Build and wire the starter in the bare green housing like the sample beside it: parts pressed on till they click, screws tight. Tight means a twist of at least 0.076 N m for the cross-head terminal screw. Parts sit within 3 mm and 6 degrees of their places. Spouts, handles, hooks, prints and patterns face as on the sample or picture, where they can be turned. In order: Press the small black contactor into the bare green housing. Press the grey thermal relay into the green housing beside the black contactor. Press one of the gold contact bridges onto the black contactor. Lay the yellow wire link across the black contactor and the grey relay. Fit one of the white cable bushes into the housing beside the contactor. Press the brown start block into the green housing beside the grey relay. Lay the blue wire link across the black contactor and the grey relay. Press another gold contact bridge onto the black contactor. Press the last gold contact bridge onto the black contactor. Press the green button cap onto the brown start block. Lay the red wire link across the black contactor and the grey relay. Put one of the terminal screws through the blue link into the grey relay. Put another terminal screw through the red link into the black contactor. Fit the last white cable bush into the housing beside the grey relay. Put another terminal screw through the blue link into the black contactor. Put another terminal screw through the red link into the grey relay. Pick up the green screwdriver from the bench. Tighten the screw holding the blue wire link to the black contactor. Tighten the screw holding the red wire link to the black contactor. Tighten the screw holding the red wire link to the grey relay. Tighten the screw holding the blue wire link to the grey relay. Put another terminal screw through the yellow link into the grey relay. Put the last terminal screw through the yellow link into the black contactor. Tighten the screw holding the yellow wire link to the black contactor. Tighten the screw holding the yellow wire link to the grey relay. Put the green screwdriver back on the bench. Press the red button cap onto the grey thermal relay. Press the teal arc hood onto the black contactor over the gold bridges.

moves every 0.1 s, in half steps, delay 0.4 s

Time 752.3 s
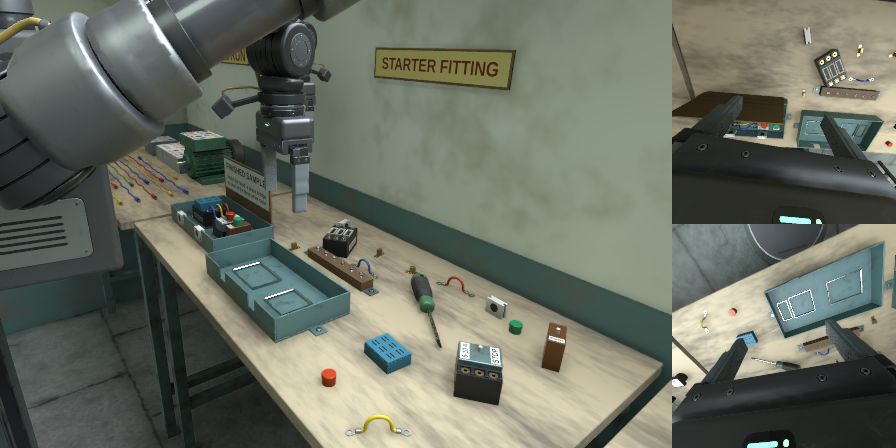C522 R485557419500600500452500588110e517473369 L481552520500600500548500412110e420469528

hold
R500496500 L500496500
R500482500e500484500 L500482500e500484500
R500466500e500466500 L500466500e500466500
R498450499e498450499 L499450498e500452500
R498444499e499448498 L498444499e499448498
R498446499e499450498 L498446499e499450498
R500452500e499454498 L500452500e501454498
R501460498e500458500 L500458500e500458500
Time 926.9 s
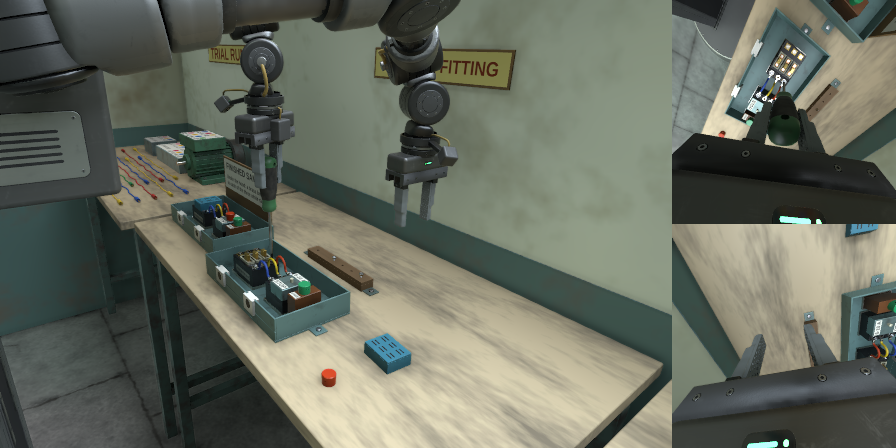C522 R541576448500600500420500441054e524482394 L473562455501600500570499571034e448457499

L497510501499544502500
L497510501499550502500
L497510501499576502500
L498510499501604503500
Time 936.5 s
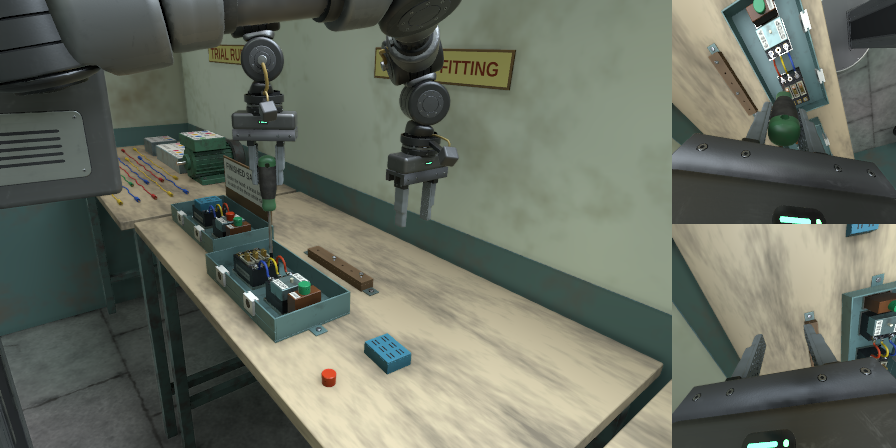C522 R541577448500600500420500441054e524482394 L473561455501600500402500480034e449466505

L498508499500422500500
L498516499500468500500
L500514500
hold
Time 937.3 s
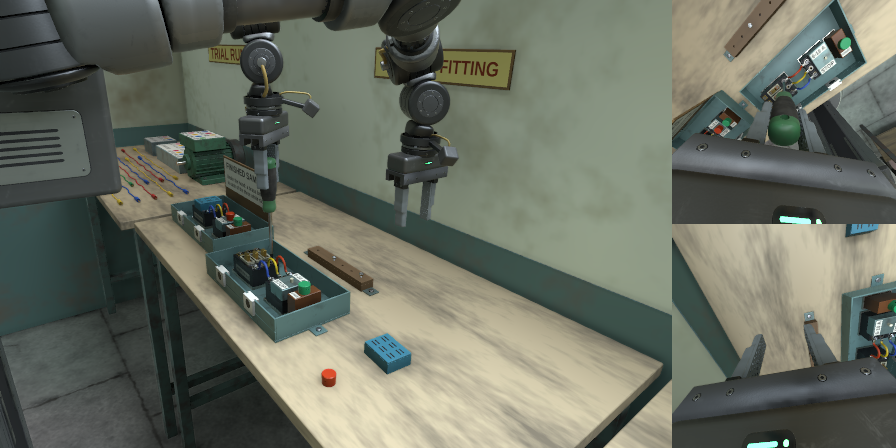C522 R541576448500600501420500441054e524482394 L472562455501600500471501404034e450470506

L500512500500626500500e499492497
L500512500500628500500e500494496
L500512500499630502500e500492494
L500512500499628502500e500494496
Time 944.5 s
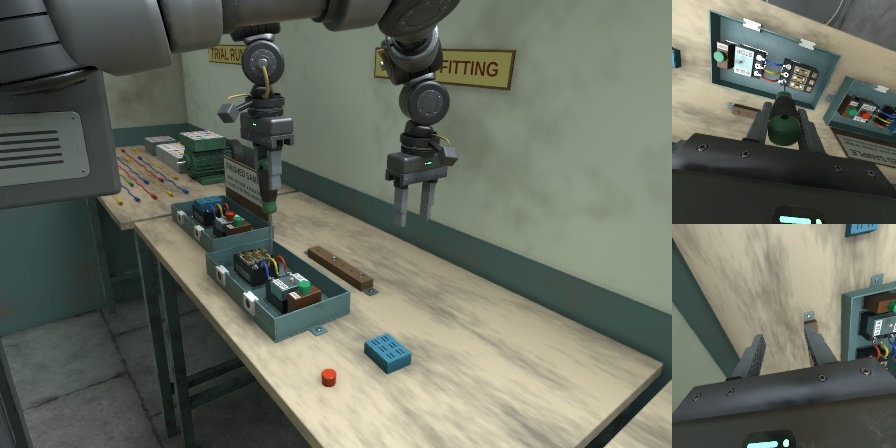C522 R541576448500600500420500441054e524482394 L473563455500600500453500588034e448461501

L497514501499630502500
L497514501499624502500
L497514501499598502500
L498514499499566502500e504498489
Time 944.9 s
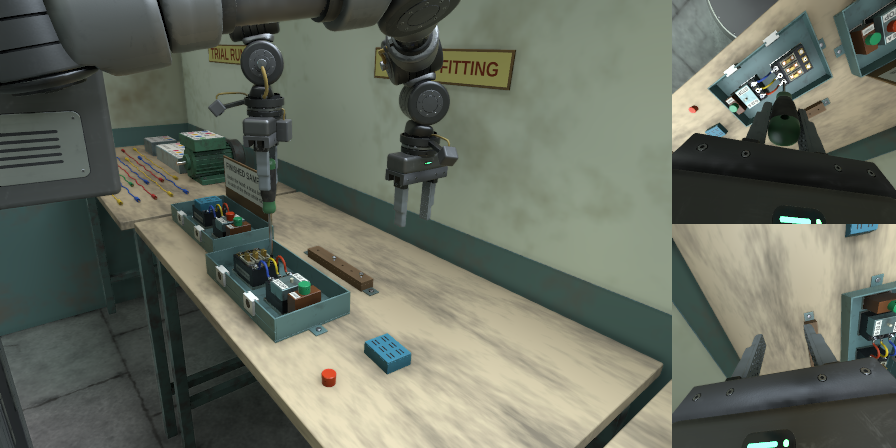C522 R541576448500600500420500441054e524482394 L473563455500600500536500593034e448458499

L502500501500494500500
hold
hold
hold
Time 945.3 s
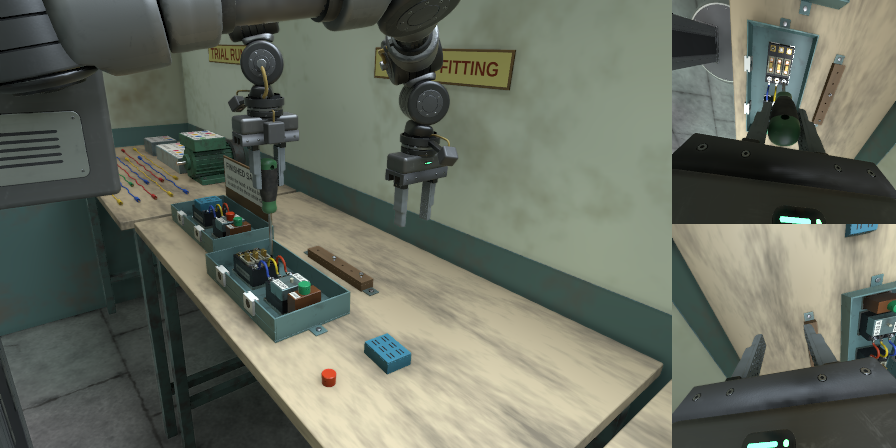C522 R541576448500600501420500441054e524482394 L473563455501600500589499546034e448455497

hold
L500490500500496500500
L502480501500484500500
L502468501500446500500
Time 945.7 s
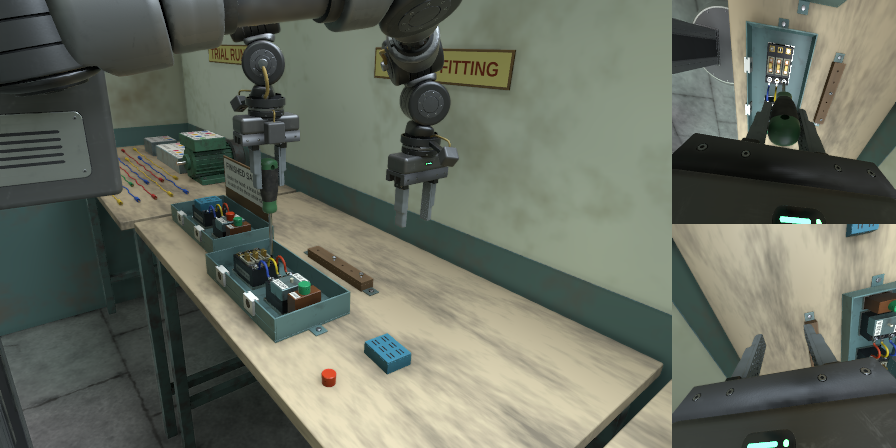C522 R541577448500600500420500441054e524482394 L473563455500600500585500553034e448456498

L500464500500404500500
L497466501498380499500
L500474500498372499500
L504484495498374499500e500506504
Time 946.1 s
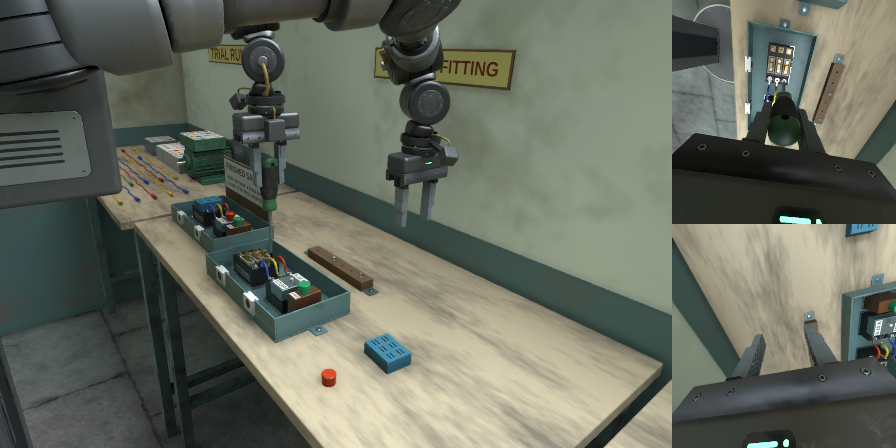C522 R541576448500600500420500441054e524482394 L473560455500600500581500559034e446454498

L509492486500372500500e508508495
L517496477500372500500e516516485
L523498466498374499500e521520478
L527500461498374499500e523520472
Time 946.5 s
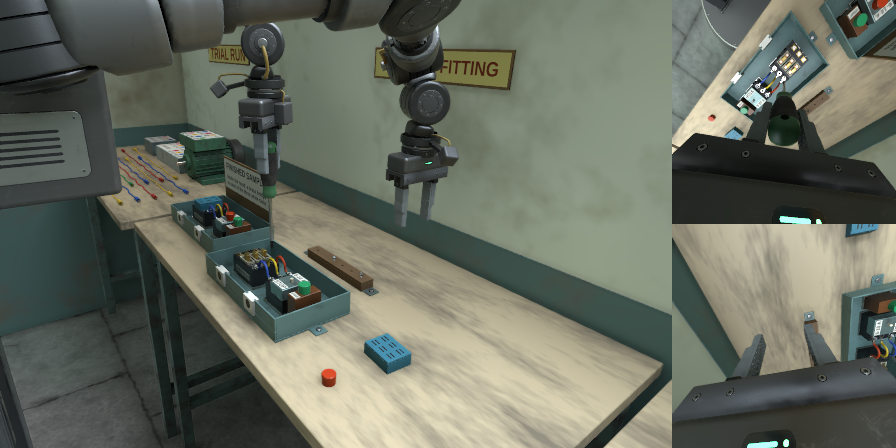C522 R541576448500600500420500441054e524482394 L473554455500600499513501599034e445454501

L530500460498372499500e525522467
L530500460498370499500e525524467
L526500465498372499500e524526470
L519500471498372499500e521526478
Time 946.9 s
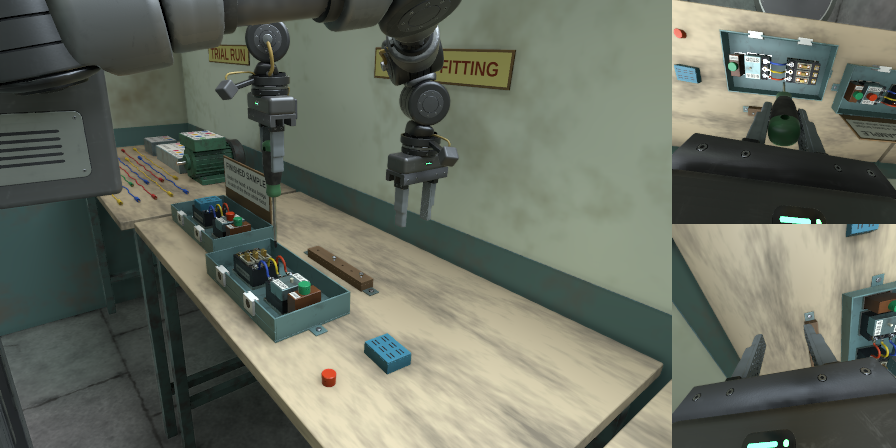C522 R541577448500600500420500441054e524482394 L477553450501600499433501574034e449457497

L512504479498374499500e516526485
L506510489498374499500e509510486
L501518498500372500500e507512492
L500524500498372499500e510524497
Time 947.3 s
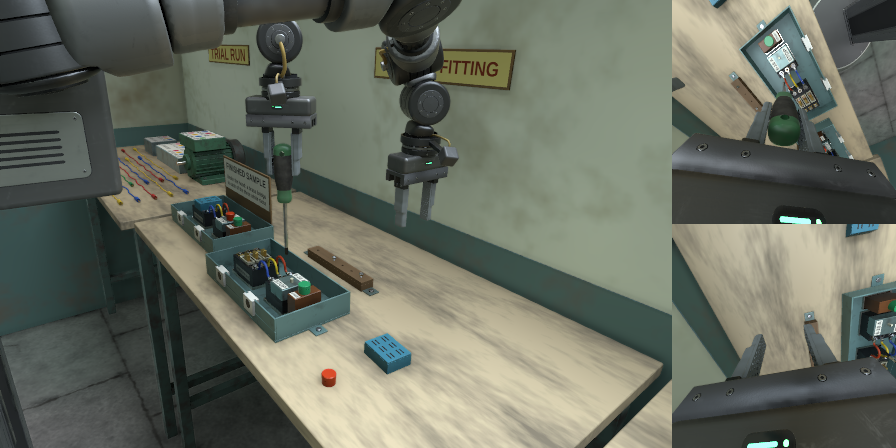C522 R541576448500600500420500441054e524482394 L483554443501600499400501495034e453462492

L498528499498380499500
L500520500498422499500
L500508500500466500500
L500500500
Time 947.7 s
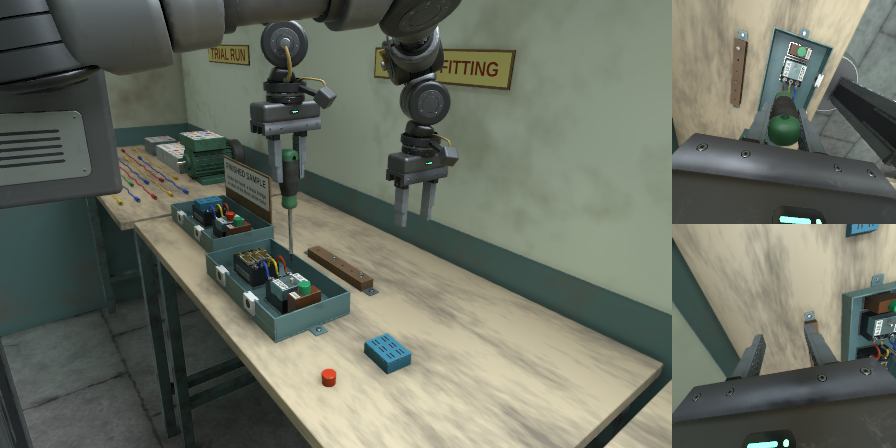C522 R541576448500600500420500441054e524482394 L484556441501600500439501420034e455466490

hold
hold
L498506499499504502500
L498512499499508502500
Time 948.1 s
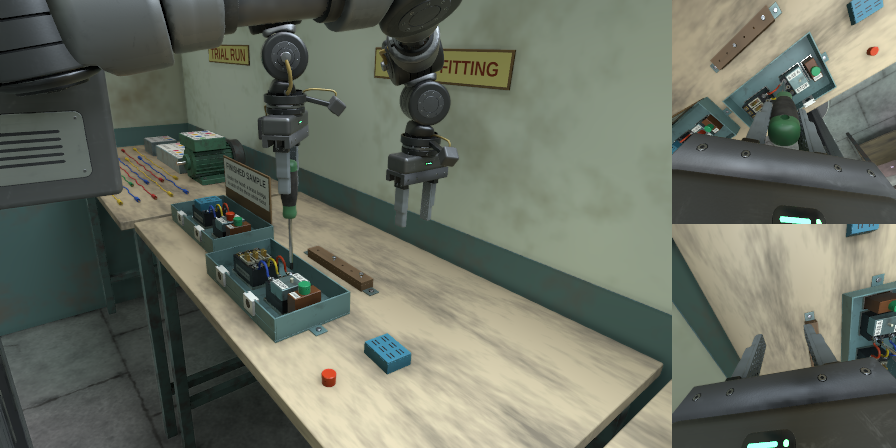C522 R541577448500600500420500441054e524482394 L484560441501600500481501402034e456470491

L496518499499510502500
L496516499500518500500
L498510499500554500500
L498510499500596500500
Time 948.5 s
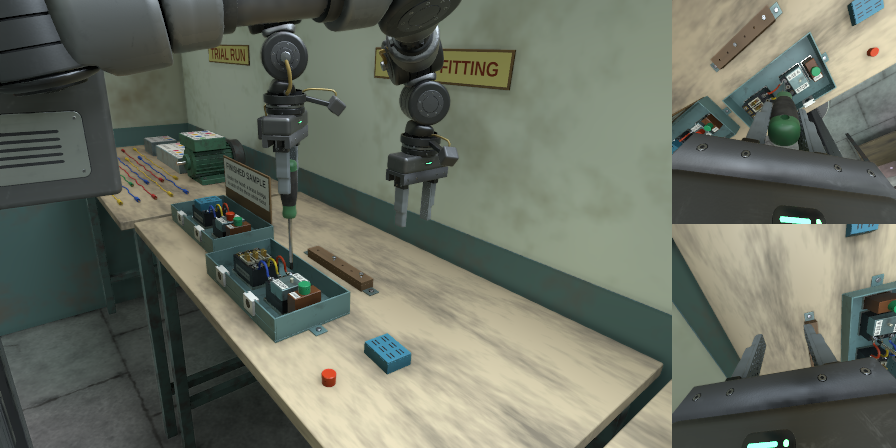C522 R541576448500600500420500441054e524482394 L484560441501600500480500402034e457471491

L500510500499622502500e496482492
L500510500499628502500e496478488
L500510500499628502500e496478488
L498510499500628500500e498484489
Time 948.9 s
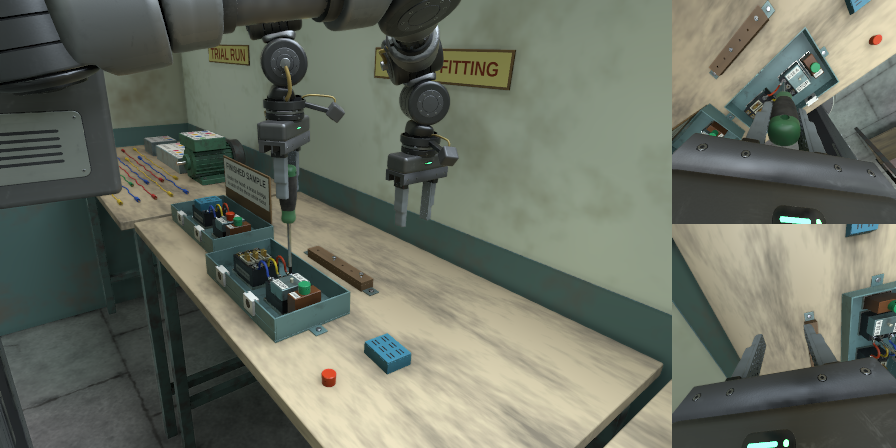C522 R541576448500600500420500441054e524482394 L483562440501600500456501410034e457470490

L498510499500630500500e498484489
L500510500499628502500e497482484
L501510498499626502500e498482482
L499510497499626502500e498482482
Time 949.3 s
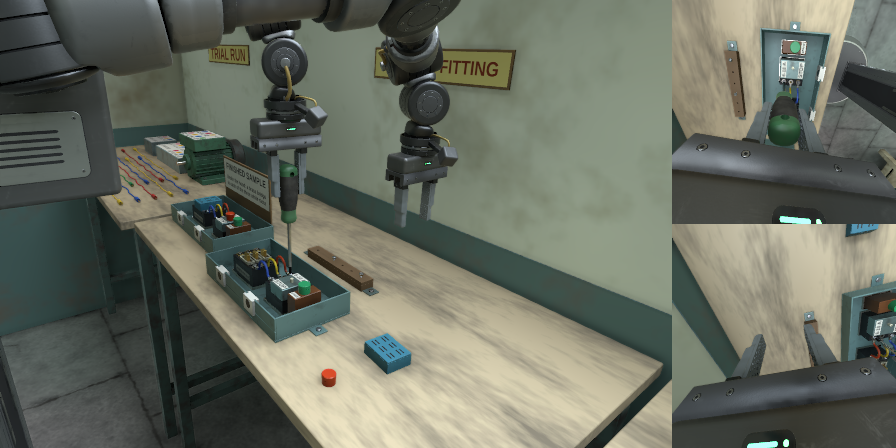C522 R541576448500600500420500441054e524482394 L483562441501600500404501474034e455464488

L499510497499630502500e498484482
L498510499499628502500e497484480
L498510499499628502500e497484480
L496510499499630502500e498482478
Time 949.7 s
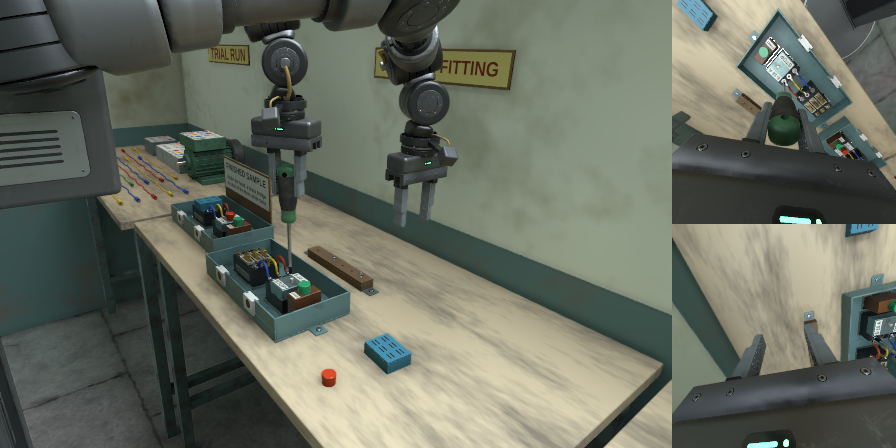C522 R541576448500600500420500441054e524482394 L484562441500600500417501556034e454460485

L498510499499630502500e502498488
L496512499499628502500e503502493
L498512499501628503500e504510500
L498512499501628503500e505508498
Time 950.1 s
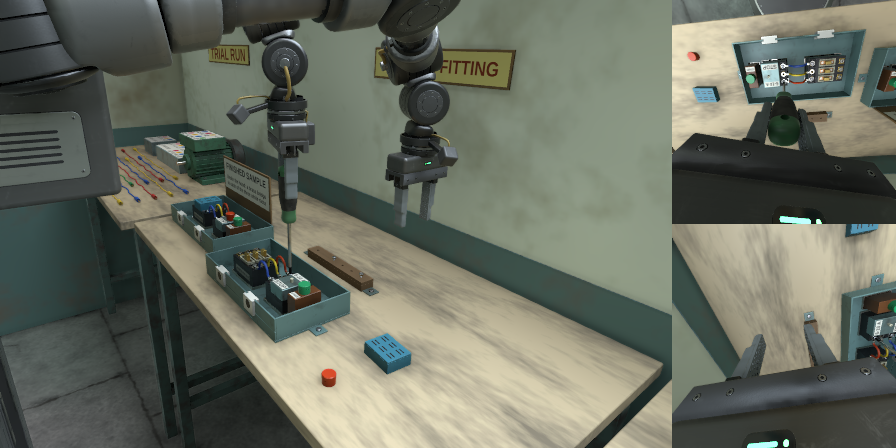C522 R541576448500600500420500441054e524482394 L484562441500600500489500599034e453455481

L498512499500630504500e506514502
L497512501499628504500e504508500
L497512501499628502500e503506499
L497512501499626502500e504506500
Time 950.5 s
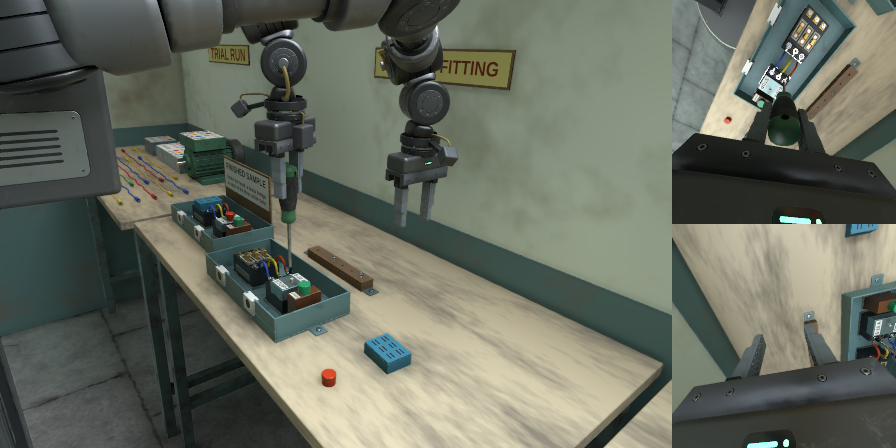C522 R541576448500600500420500441054e524482394 L484562440501600501569499573034e453454480

L498512499501628503500e506512500
L498512499501628503500e506512502
L497512501501628503500
L499510502499618502500
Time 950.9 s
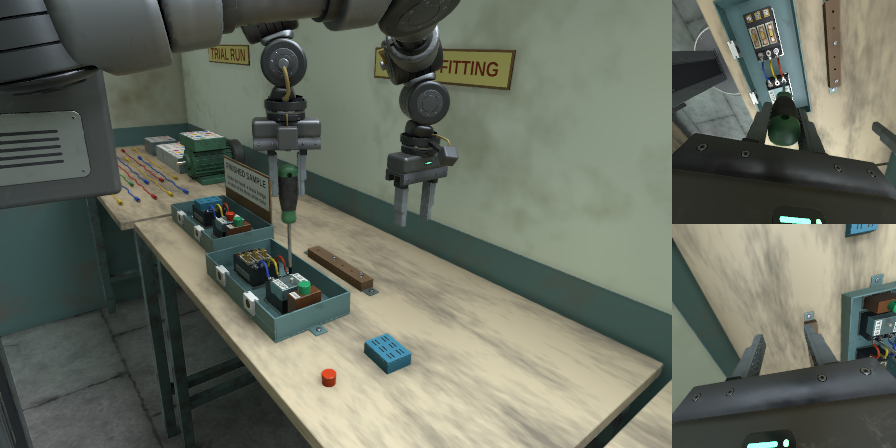C522 R541576448500600500420500441054e524482394 L484562440501600500600499495034e453454480

L499502502499562502500
L500494500499494502500
L500492500499432502500
L500494500500398500500
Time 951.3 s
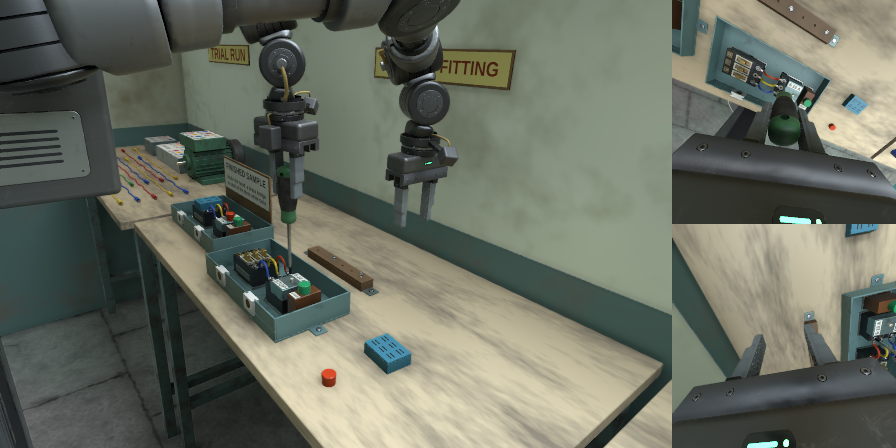C522 R541576448500600500420500441054e524482394 L483562440501600501561500421034e453453479

L498498499500382500500
L498500499500378500500
L500500500500378500500
L500500500500378500500e505520515
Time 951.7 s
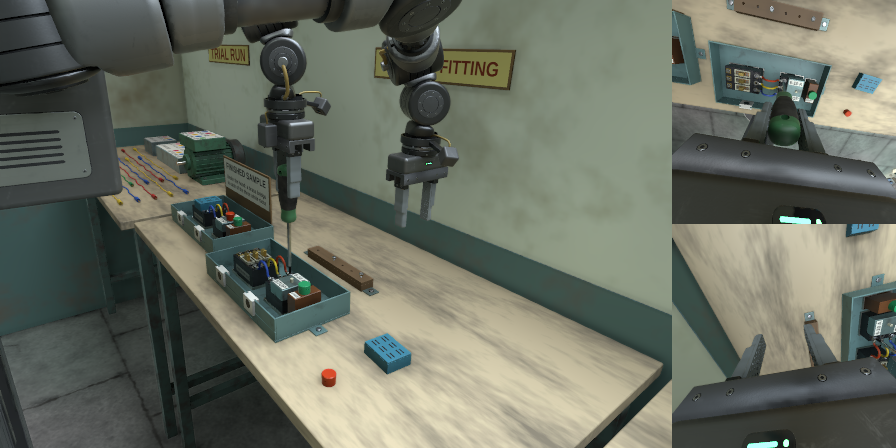C522 R541577448500600500420500441054e524482394 L484561440500600500570500428034e453455481

L500498500500378500500
L500498500500378500500
L500500500500376500500
L500500500501378498500
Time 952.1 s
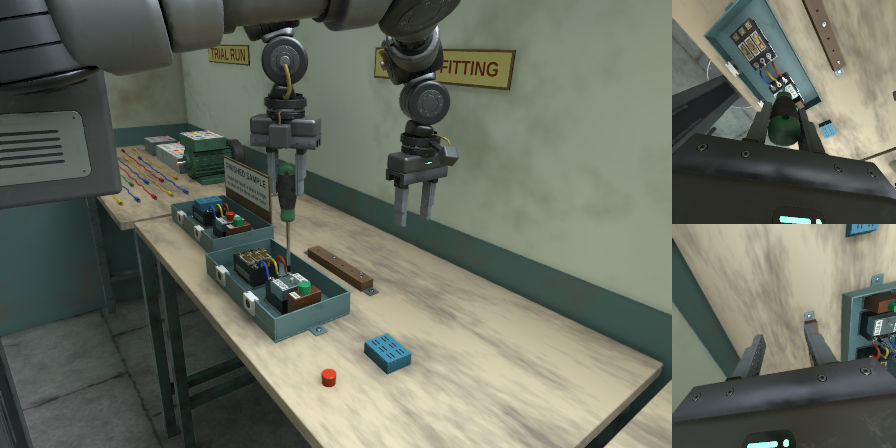C522 R541576448500600500420500441054e524482394 L483561440499600500600501503034e454460485

L500500500501376498500
L498500499500378500500e503516510
L498500499500378500500e501506503
L500498500500378500500
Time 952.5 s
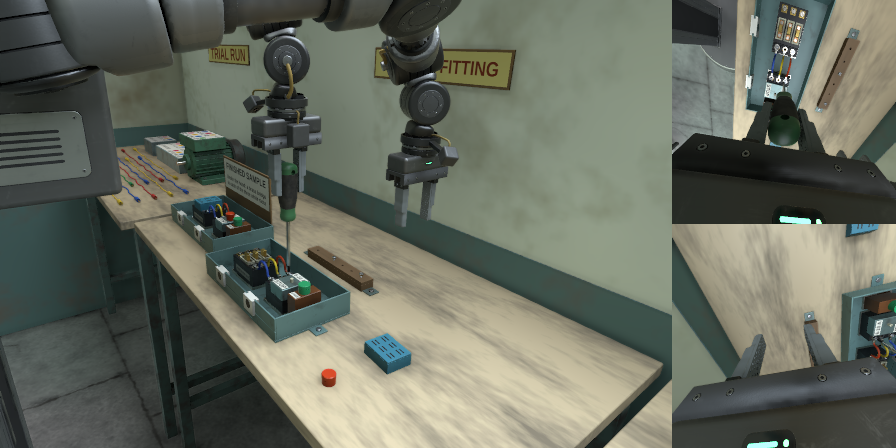C522 R541576448500600500420500441054e524482394 L483561440499600500564501577034e456465488

L500498500500378500500
L500500500500376500500
L500500500500376500500e500500500
L498500499500378500500
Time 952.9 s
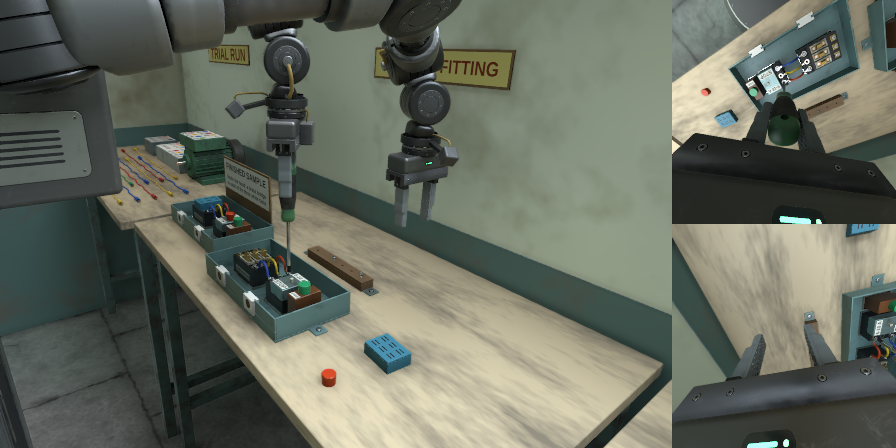C522 R541577448500600500420500441054e524482394 L483561440499600500486500599034e456467490

L498498499500378500500e499500502
L496500499500376500500e499498502
L500498500500376500500
L500498500500378500500e499494497
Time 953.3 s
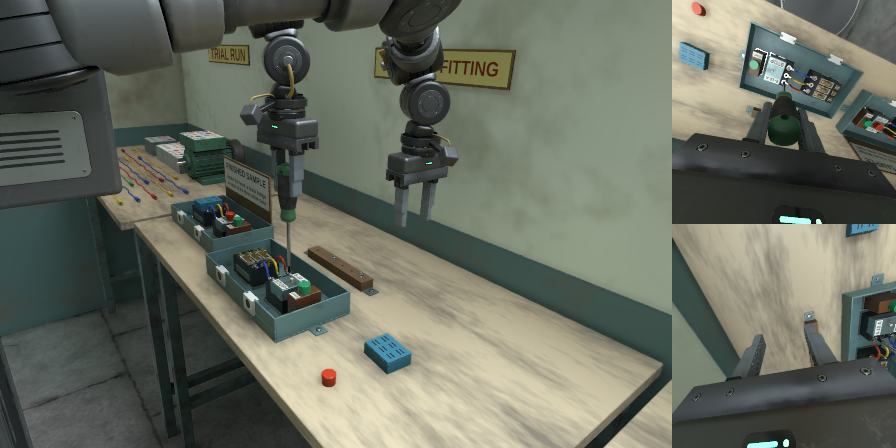C522 R541577448500600500420500441054e524482394 L484561441500600499417500556034e456469491

L500500500500376500500e499494497
L500498500501378498500
L498500499500376500500e501506503
L498502499500386500500e499494497
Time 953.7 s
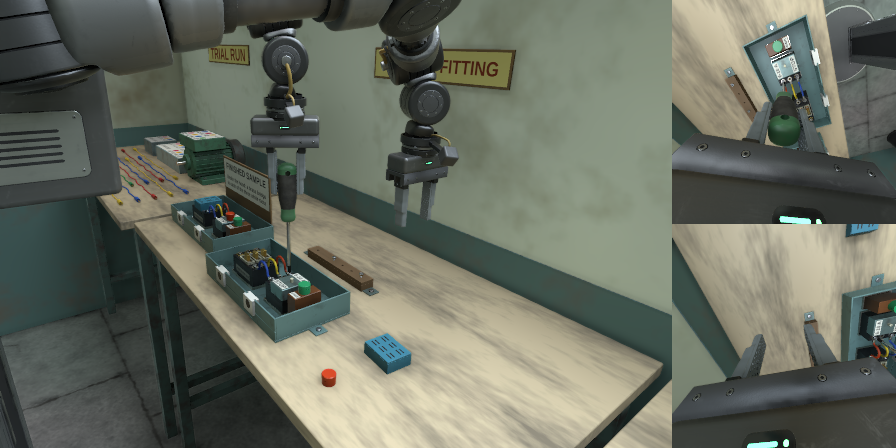C522 R541576448500600500420500441054e524482394 L483561440500600500403500475034e456470491

L499508502500422500500
L500514500
L498512499500494500500
hold
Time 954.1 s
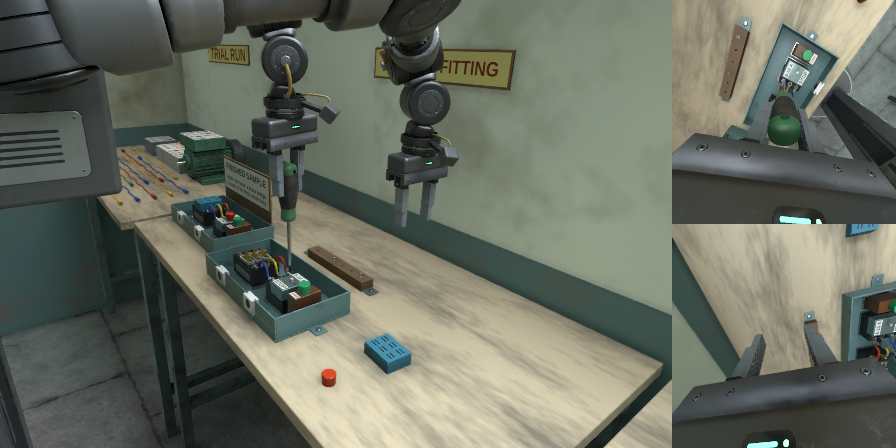C522 R541577448500600500420500441054e524482394 L483561440500600500454500411034e457469490

hold
hold
L499510502499550502500
L499510502499598502500
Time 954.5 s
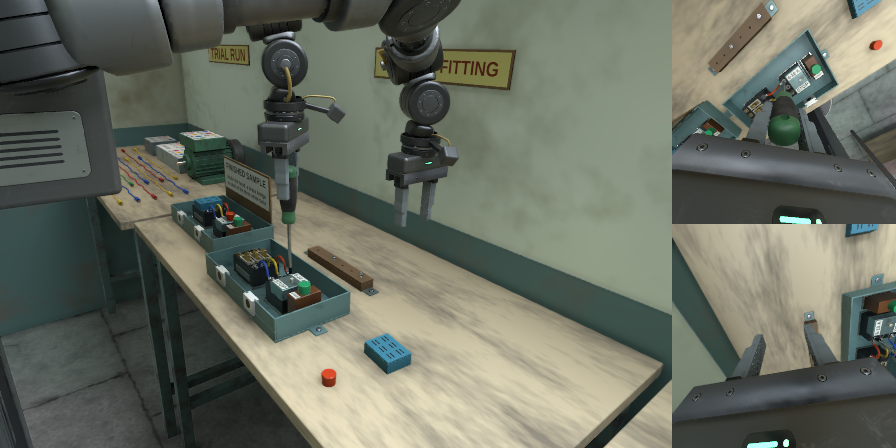C522 R541576448500600500420500441054e524482394 L483562440501600500476501403034e457470490

L500510500499626502500e497480490
L500510500501628503500e497476484
L500510500501628503500e497478484
L498510499500630500500e497482486
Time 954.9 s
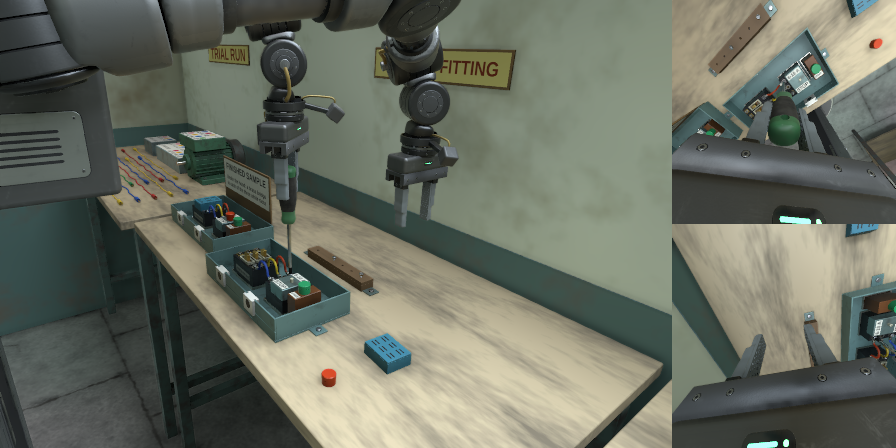C522 R541576448500600500420500441054e524482394 L483562440501600500458500409034e456469490

L498510499499630502500e497482486
L498510499499628502500e497482484
L498510499499630502500e498482482
L499510497499630502500e498484482
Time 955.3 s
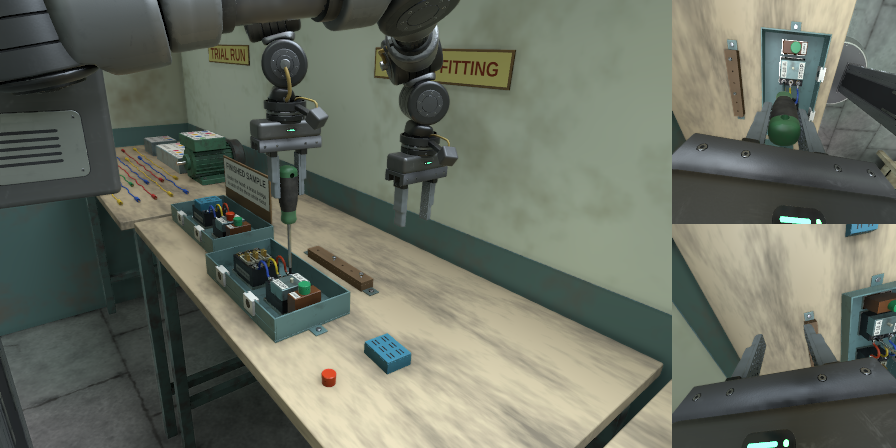C522 R541576448500600500420500441054e524482394 L484562441501600500404501473034e455463487

L499510497499630502500e498484478
L499510497499630502500e498484478
L498510499499630502500
L496510499499630502500e503500493
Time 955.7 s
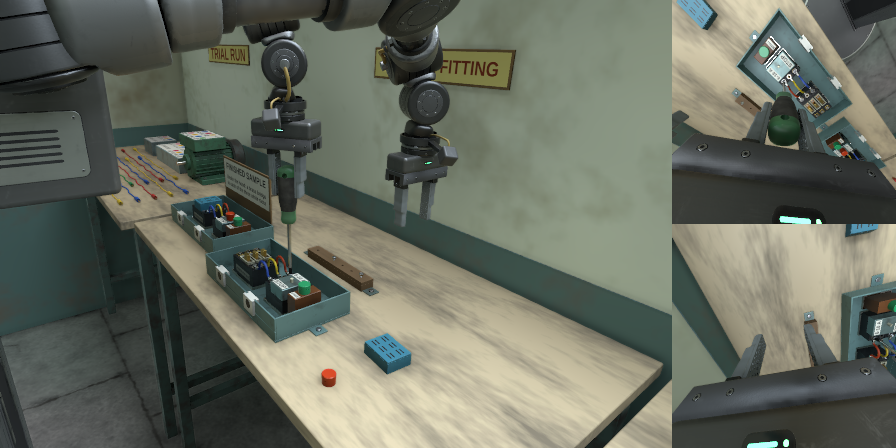C522 R541576448500600500420500441054e524482394 L484562441501600500417501555034e454458484

L496510499499628502500e503506497
L498510499499628502500e506512502
L498510499499632504500e503506497
L498510499500632504500e506512502
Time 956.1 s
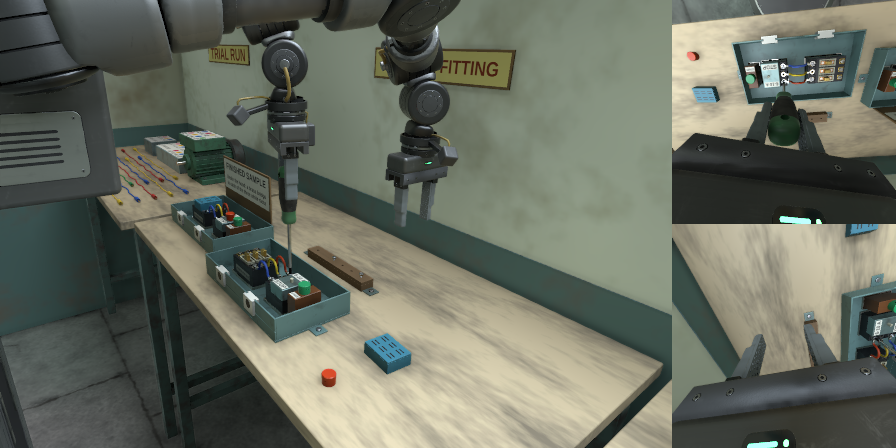C522 R541576448500600500420500441054e524482394 L484562441500600500489500599034e453455481

L496510499501630503500
L496510500499628502500e504510500
L497510501499630502500e503506499
L497510501500630504500e507514505
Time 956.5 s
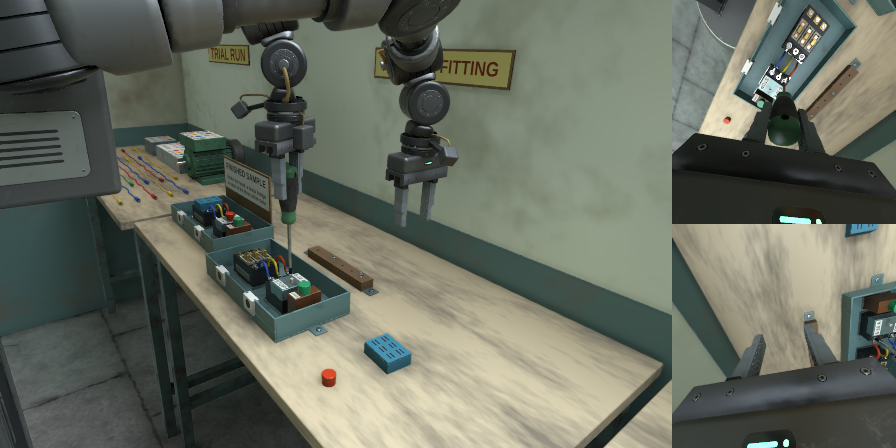C522 R541576448500600500420500441054e524482394 L484562440500600500569500573034e453455480

L497510501501630503500e505508498
L497510501501628503500e502498490
L497510501501630503500e497488480
L500510500501618503500e496486475
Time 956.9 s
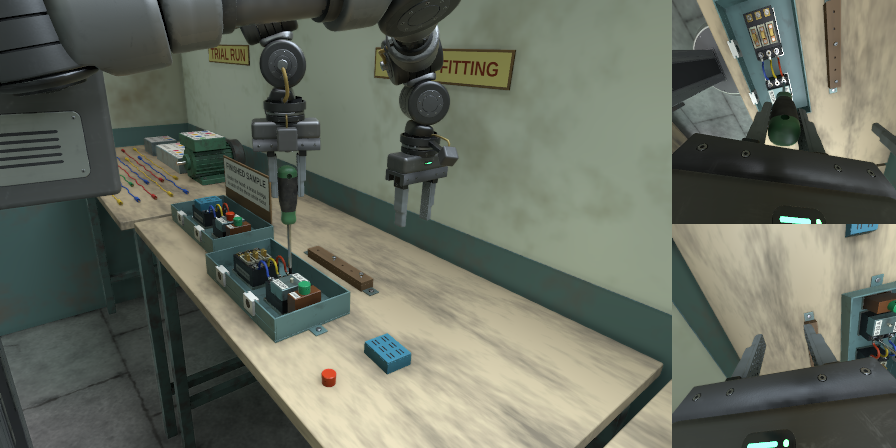C522 R541576448500600500420500441054e524482394 L483562440501600501600499495034e453455480

L500502500501564503500
L500494500499496502500
L497492501499434502500
L497494501500400500500
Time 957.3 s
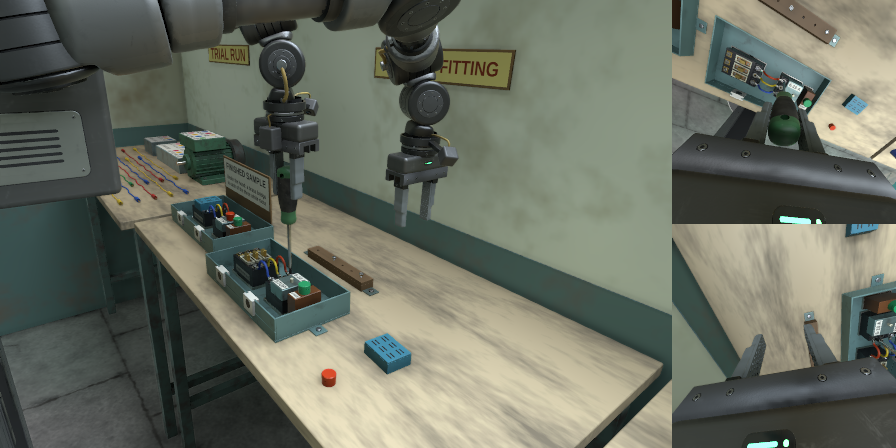C522 R541576448500600500420500441054e524482394 L483562440501600500561500421034e452452478

L498496499500382500500
L500498500500380500500
L501500498500378500500
L500500500500378500500e507520515
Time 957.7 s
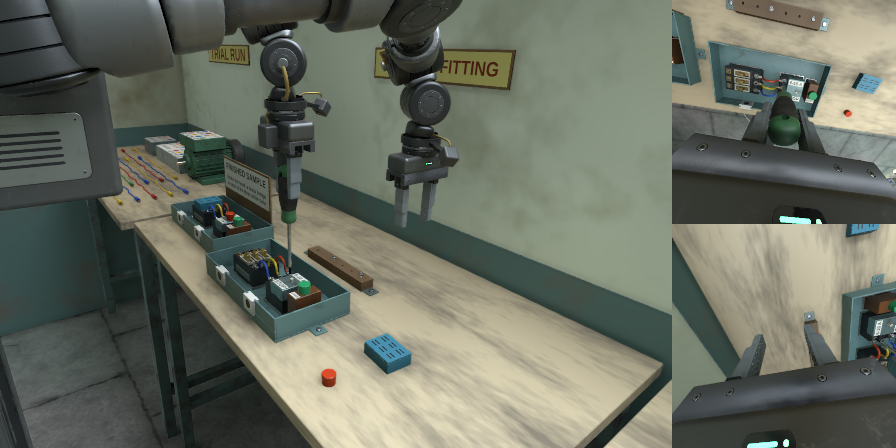C522 R541577448500600500420500441054e524482394 L483562440500600500569500428034e453453479

L500500500500378500500
L500498500501378498500
L500500500501378498500
L500500500500378500500
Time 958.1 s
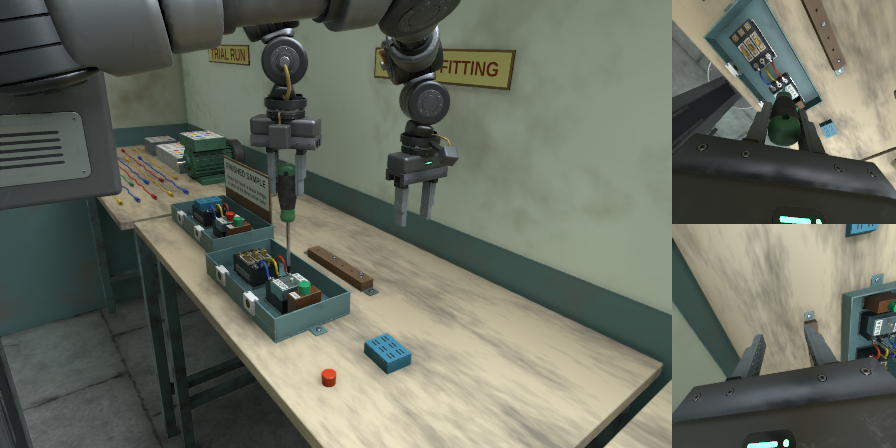C522 R541576448500600500420500441054e524482394 L483561440499600500600501502034e454458483

L500500500500378500500e503522514
L500500500500378500500
L499498502500378500500
L498498499500378500500e503514510
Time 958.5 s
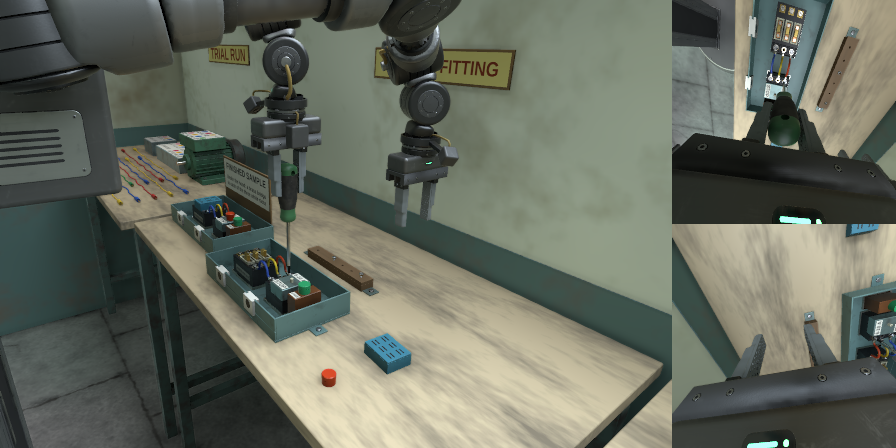C522 R541576448500600500420500441054e524482394 L483561440499600500566500575034e455463487

L498500499500378500500
L498500499500378500500e502512505
L500500500500380500500
L500498500500378500500e502514505
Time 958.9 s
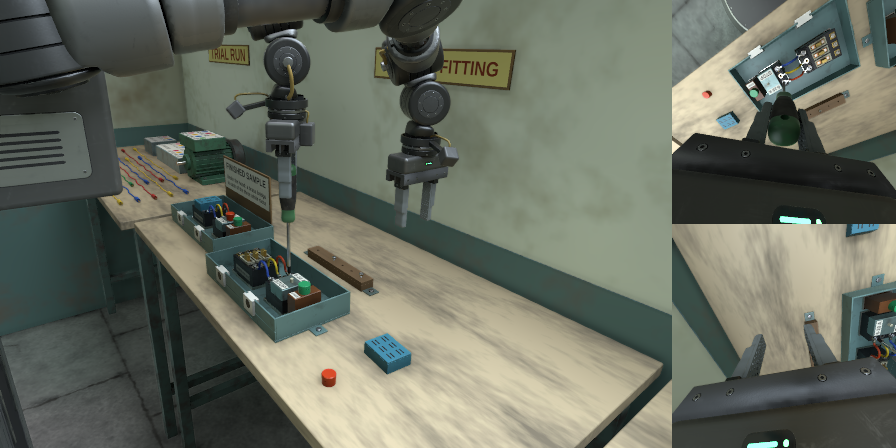C522 R541576448500600500420500441054e524482394 L484561441499600499489501599034e456467490

L500500500500378500500e500500500
L498500499500378500500
L498498499500378500500e499494497
L498498499500378500500e500494496
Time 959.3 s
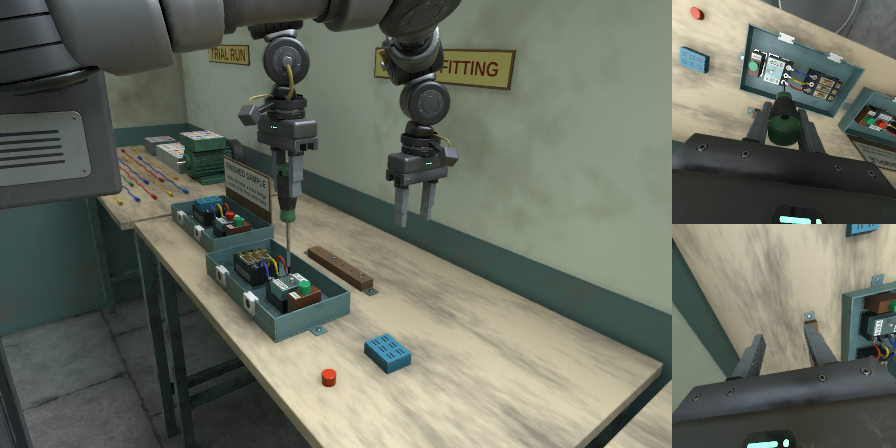C522 R541577448500600500420500441054e524482394 L484561440500600499419500559034e456470491

L500498500500378500500
L500500500500378500500e501498498
L500500500500378500500e500498500
L500500500500384500500
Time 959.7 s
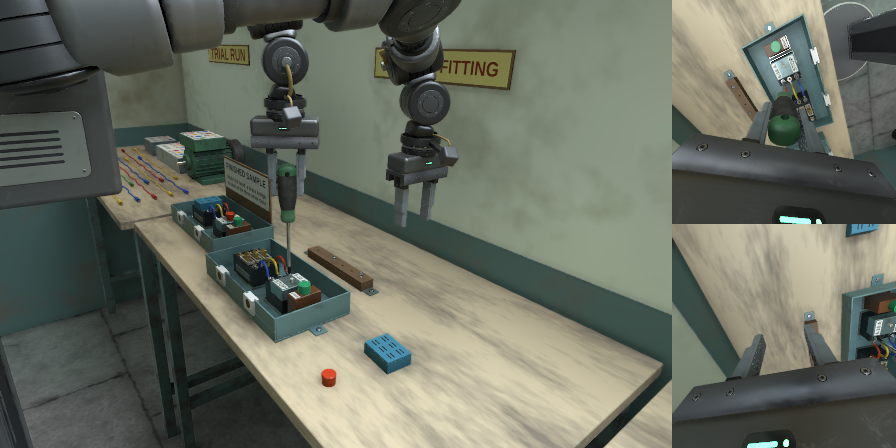C522 R541577448500600500420500441054e524482394 L483561440500600499402500480034e456469491

L498508499500424500500
L500514500500468500500
L497514501
L498512499
